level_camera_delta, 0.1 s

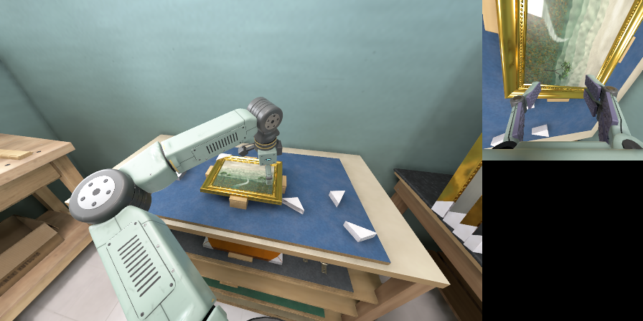R 95 370 460, 16 95 27, -4 -27 96, 76. Base. Camera 481, 0 57 82, 100 0 0

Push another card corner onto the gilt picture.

R545505459486498485500 B500500500
